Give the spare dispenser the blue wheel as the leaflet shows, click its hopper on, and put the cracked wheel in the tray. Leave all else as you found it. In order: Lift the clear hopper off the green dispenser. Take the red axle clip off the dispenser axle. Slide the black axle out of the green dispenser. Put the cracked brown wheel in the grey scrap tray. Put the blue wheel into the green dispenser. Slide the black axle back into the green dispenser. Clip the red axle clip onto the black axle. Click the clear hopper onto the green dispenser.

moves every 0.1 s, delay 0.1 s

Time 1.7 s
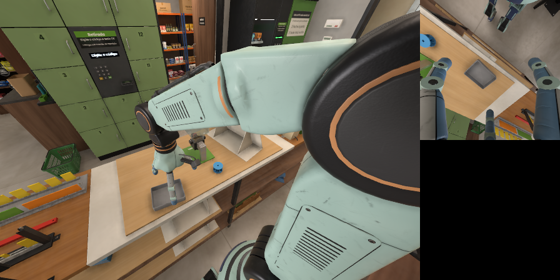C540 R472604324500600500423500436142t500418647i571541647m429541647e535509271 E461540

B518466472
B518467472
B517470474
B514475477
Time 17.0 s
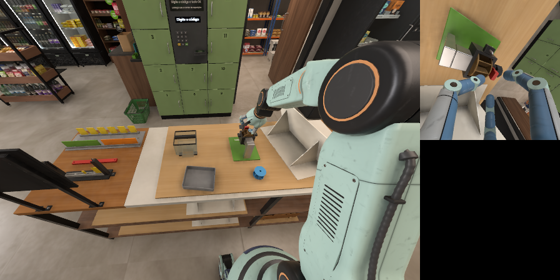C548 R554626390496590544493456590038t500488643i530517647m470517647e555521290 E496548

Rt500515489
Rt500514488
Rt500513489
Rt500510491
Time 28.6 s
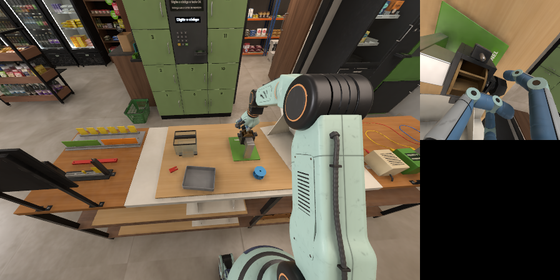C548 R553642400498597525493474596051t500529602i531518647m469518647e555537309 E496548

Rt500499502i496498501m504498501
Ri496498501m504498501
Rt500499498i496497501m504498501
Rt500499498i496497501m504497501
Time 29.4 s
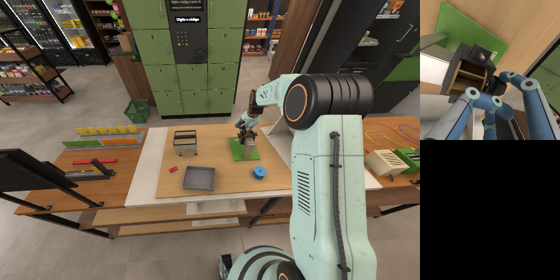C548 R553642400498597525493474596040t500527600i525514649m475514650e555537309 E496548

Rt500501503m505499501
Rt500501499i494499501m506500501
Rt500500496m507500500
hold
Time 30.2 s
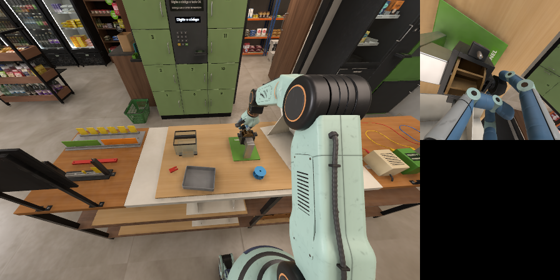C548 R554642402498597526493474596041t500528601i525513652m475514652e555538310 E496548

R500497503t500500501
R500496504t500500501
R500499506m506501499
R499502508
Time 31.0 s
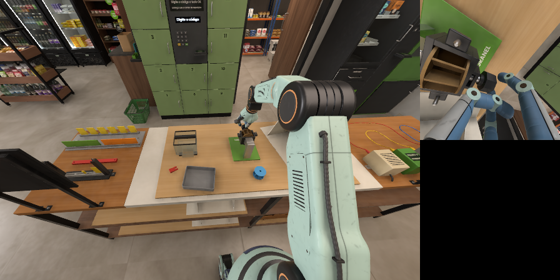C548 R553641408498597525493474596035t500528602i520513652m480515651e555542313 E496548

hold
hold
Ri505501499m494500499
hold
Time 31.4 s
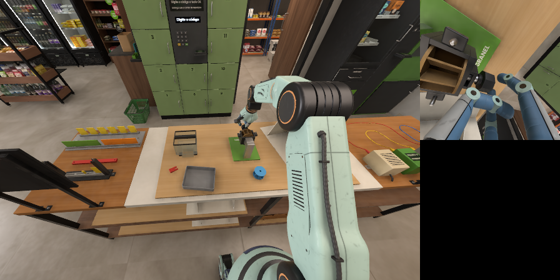C548 R553641408498597526493474596035t500528602i519513651m480514651e555543313 E496548

Ri505501499
Ri505502499m495502499
Ri505502499m495502499
hold
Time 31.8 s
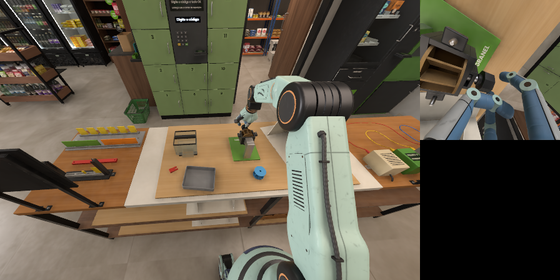C548 R553641408498597526493474596042t500528602i525515650m474515650e555543313 E496548

Ri504502499m496502499
Ri504502498m496502498
Ri504503498m496502498
Ri503502498m499501498
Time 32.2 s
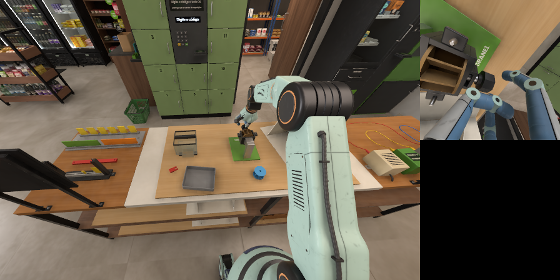C548 R553641408498597526493474596050t500528602i530517648m469518648e555543313 E496548

Ri501501499
hold
R500500499
R500501493
R501502487
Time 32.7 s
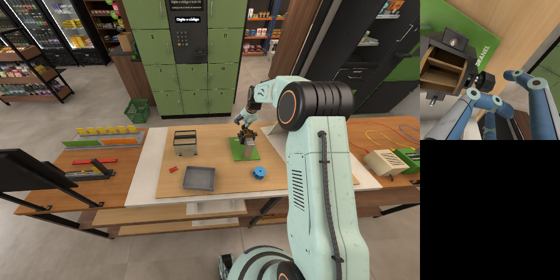C548 R553641407498597526493474596051t500528602i531518647m469518647e555542313 E496548

R501502484
R501502485
R501502490
Rt500499500
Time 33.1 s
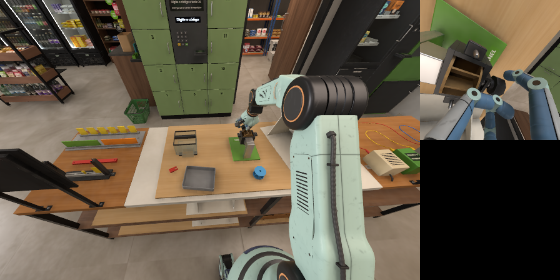C548 R553642402498597526493474596051t500529602i531518647m469518647e555538310 E496548

Rt500498499
Rt500497500
Rt500497502i492495500m508495500
Rt500498505i494496502m506496502
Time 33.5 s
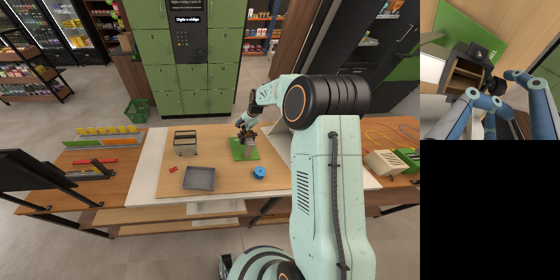C548 R554642401498597525493474596047t500527600i530517647m471517647e555538309 E496548

Rt500500507i494496502m506496502
Rt500501502i494496501m506496501
Rt500502497i494497501m506497501
Rt500502493i494497501m507497501
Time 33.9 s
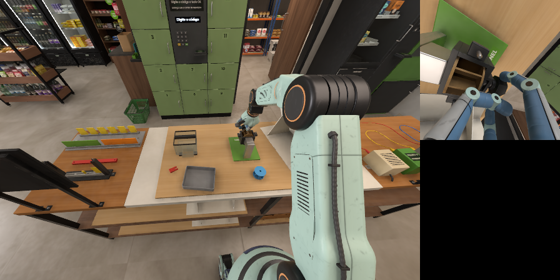C548 R554642401498597525493474596040t500527605i525514649m475514649e555538309 E496548

Rt500502492i493497501m507498501
Rt500501495i493498501m507498501
Rt500500501i491498500m509498500
Rt500499507i490498499m510498499
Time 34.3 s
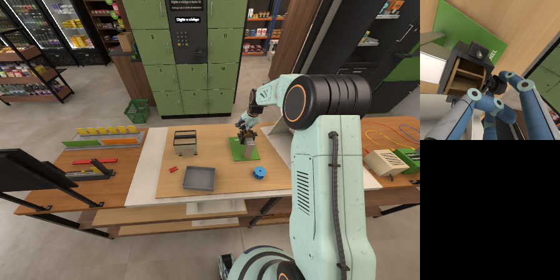C548 R554641401498597526493474596041t500530596i525513652m476513652e555538309 E496548

hold
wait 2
R500501500t500499500
R500500500t500498499
R500500501
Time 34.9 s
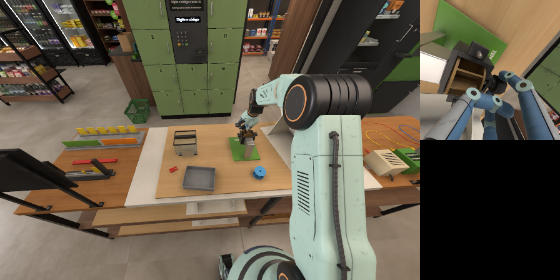C548 R554641401498597526493474596040t500528602i524513653m476513653e555538309 E496548

R500500502t500500499
R500500503t500501501
R499500503
R499499503
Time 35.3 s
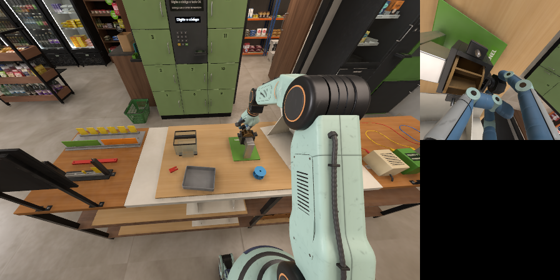C548 R554641402498597525493474596039t500528602i524512653m476512653e555538310 E496548

R500499504
hold
hold
hold
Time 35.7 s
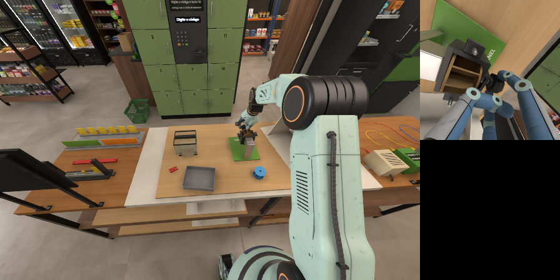C548 R553641403498597525493474596038t500528603i524511653m476511653e555538310 E496548

hold
R500500499
R500500498
R500500498
R500499498
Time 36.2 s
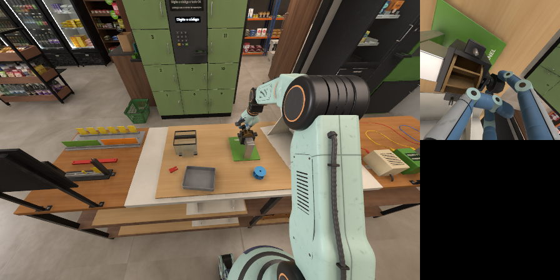C548 R553641402498597526493474596039t500529603i524512653m476512653e555538309 E496548

hold
hold
hold
hold
R500501501
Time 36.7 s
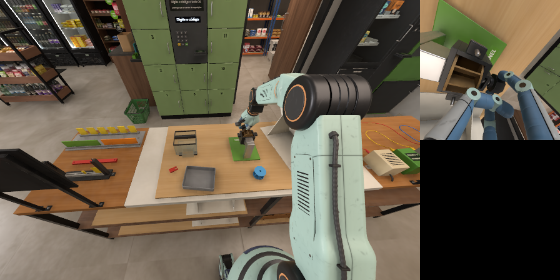C548 R553640402498597526493474596039t500528603i524512653m476513653e555538309 E496548

R500501502
R500501502
R500500503
R500500503
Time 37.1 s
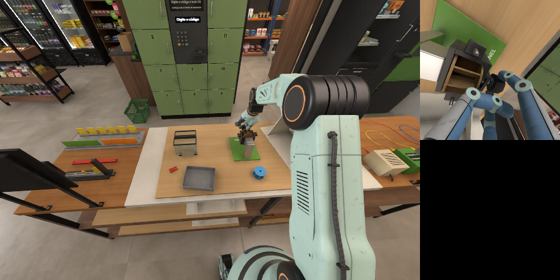C548 R553641402498597525493474596039t500528603i524512653m476512653e555538310 E496548

hold
hold
R500500500501500500500
R500500498
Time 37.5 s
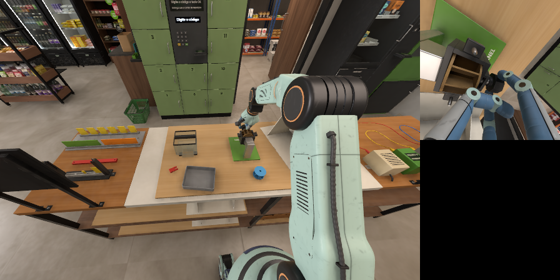C548 R553641403498597526493474596038t500529603i524511653m476511653e555538310 E496548

R500500498502500500500
hold
R500499500501500500500
R500499500501500500500
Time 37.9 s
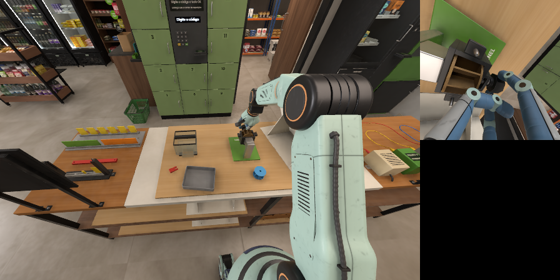C548 R554641402498596528493472596038t500528603i524512653m476512653e555537309 E496548

hold
R500499501501500500500
hold
R500499501501500500500
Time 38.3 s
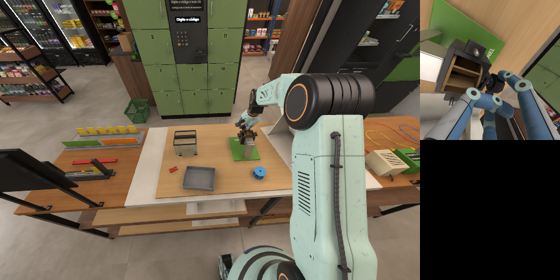C548 R554640402498596529493471595038t500529603i524511653m476512653e555537308 E496548

hold
hold
hold
R500501502
R500501505
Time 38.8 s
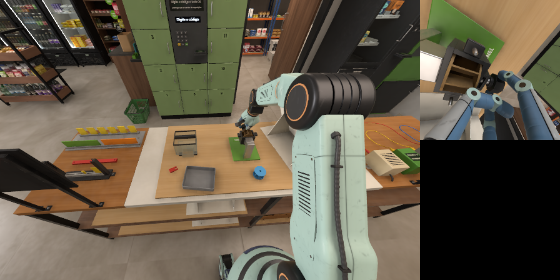C548 R554640403498596530493470595038t500528603i524512653m476512653e555537309 E496548

R499501508
R499501509
R499501511
R499500513
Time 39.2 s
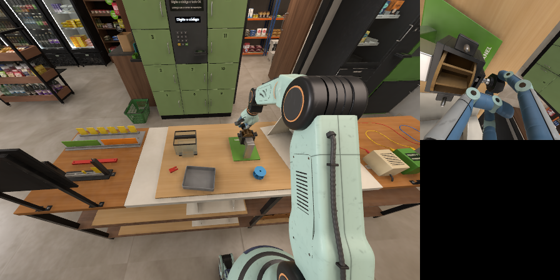C548 R553641406498596529493471595038t500528603i524512653m476512653e555540311 E496548

R499500509
R500500503501500500500
hold
hold
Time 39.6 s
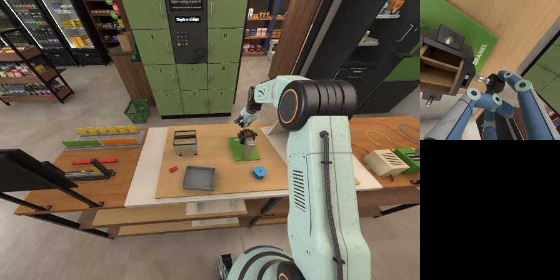C548 R553641409498595530493470595039t500529603i524512653m476512653e555541312 E496548

R499500511
R498499523
R496492527
R491487525
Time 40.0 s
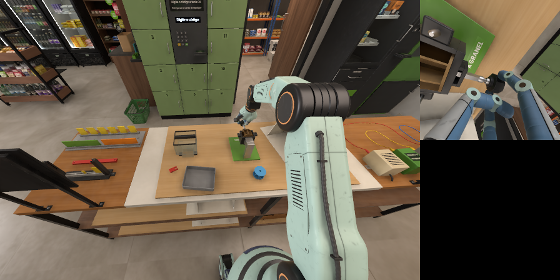C548 R552640415498595530493470595038t500528603i524512653m476512653e555547317 E496548

R474498516
R456513509
R448522500
R449525490
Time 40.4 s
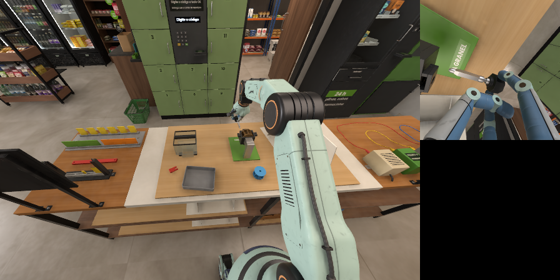C548 R539642421498595530493470595039t500529603i524512653m476512653e547554320 E496548

R456526478
R463526467
R472525457
R481524453
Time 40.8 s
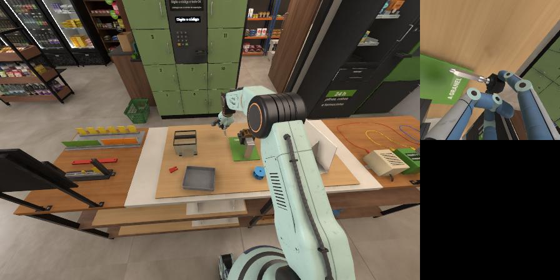C548 R521653410498595530493470595039t500528603i524512653m476512653e539549316 E496548

R489526461
R494528474
R497524488
R499517496
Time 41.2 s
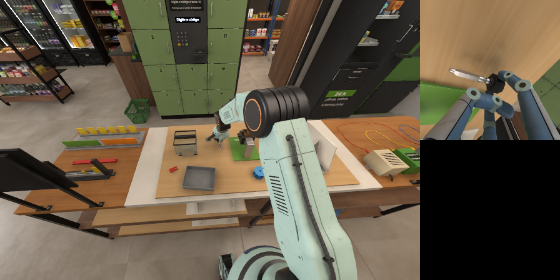C548 R517664396498595530493470595039t500529603i524512653m476512653e536547314 E496548

R500509499
hold
hold
hold
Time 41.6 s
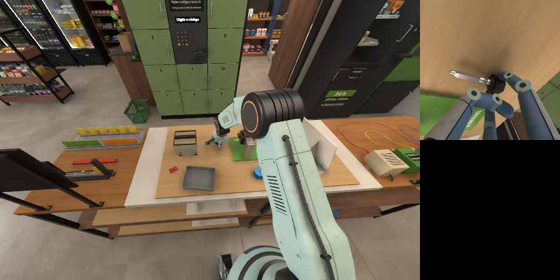C548 R516667396498595531493469595039t500529603i524513653m476513653e536548315 E496548

Ri506504499m494504499
hold
Ri506504499m494504499
Ri506504498m494504498
Ri506504498m494504498
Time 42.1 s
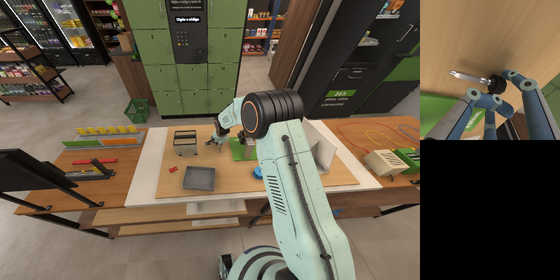C548 R516668395498595530493470595048t500528603i530517652m470517652e536548315 E496548

Ri506504498m494503498
Ri504503498m496502498
Ri502501498m498501498
Ri500500498m500500498
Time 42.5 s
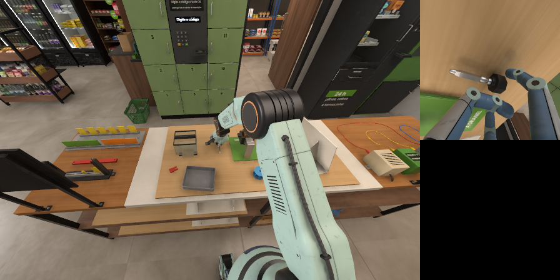C548 R516667395498595530493470595057t500529603i535520649m465520648e536548315 E496548

Ri499499498m501499498
hold
hold
R500486499499496500500
R501469497499492499500
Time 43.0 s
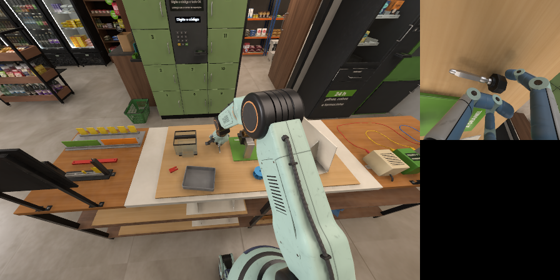C548 R516667395498595530492470595055t500528603i534520647m466519647e536548315 E496548

R502454495498488498500
R504446496497484497500
R515447502496475496500
R529455507495467494500
